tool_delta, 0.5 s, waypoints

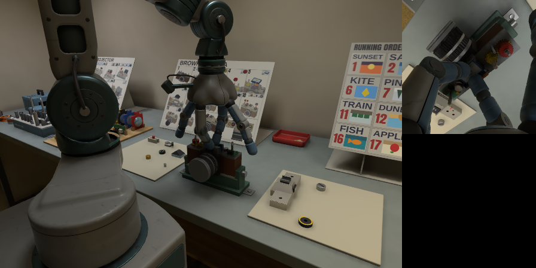R 22 231 571, 0 100 0, 57 0 82, 4, tips 0 -11 157, 100 0 154, 0 12 158, -101 0 154. Base. Camera 350, -1 35 94, 100 3 0

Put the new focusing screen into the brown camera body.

R500500497500500500509t500496500i524500484m500504500r477500484 B500500500
